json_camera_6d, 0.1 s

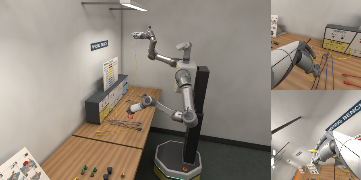R 3 -525 1620, -25 40 -88, -97 -11 22, 1, tips 18 39 122, 19 62 124, 7 49 69, -11 47 61. L -35 198 1520, -23 53 82, 93 -11 34, 12, tips 16 -30 122, 18 -71 123, 6 -47 80, -11 -43 71. Base. Camera 932, 2 -93 -37
{"right": {"position": [0.003, -0.525, 1.620], "rotation": [0.013, -0.909, -0.417, -0.969, -0.115, 0.219], "gripper": 0.001, "thumb": [0.018, 0.039, 0.122], "index": [0.019, 0.062, 0.124], "middle": [0.007, 0.049, 0.069], "ring": [-0.011, 0.047, 0.061]}, "left": {"position": [-0.035, 0.198, 1.520], "rotation": [-0.269, -0.843, 0.466, 0.934, -0.111, 0.339], "gripper": 0.012, "thumb": [0.016, -0.030, 0.122], "index": [0.018, -0.071, 0.123], "middle": [0.006, -0.047, 0.080], "ring": [-0.011, -0.043, 0.071]}, "base": [0.000, 0.000, 0.000]}

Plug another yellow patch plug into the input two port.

{"right": {"position": [0.003, -0.525, 1.620], "rotation": [0.013, -0.909, -0.417, -0.969, -0.115, 0.219], "gripper": 0.000, "thumb": [0.018, 0.043, 0.121], "index": [0.019, 0.057, 0.121], "middle": [0.007, 0.048, 0.068], "ring": [-0.011, 0.046, 0.060]}, "left": {"position": [-0.036, 0.198, 1.520], "rotation": [-0.269, -0.843, 0.466, 0.934, -0.111, 0.339], "gripper": 0.013, "thumb": [0.016, -0.030, 0.122], "index": [0.018, -0.071, 0.123], "middle": [0.006, -0.047, 0.079], "ring": [-0.011, -0.043, 0.071]}, "base": [0.000, 0.000, 0.000]}
